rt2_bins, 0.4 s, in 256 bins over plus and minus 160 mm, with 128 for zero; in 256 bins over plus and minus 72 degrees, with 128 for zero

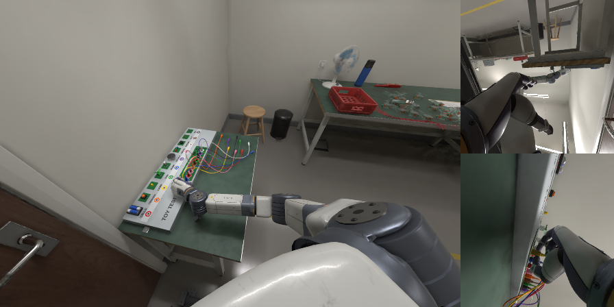R 636 -63 795, 81 -39 -44, 46 89 5, 5, tips 17 33 106, 18 60 109, 6 45 62, -10 43 56, -23 42 51. L 92 278 746, 68 -20 70, -24 85 47, 96, tips 15 12 123, 21 -106 124, 4 -106 125, -13 -107 122, -28 -104 102. Base. Head -30 44. Camera 121 -41 1446, 62 -35 -70, -50 -87 0

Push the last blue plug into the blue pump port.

0 125 128 136 128 128 128 229 129 128 128 128 129 127 128 127 135 128 127 134 129 127 132 128 128 128 128 128 128 0 128 128 128 128 128 128 128 128 128 128 128 128 128 128 128 128 128 128 128 128
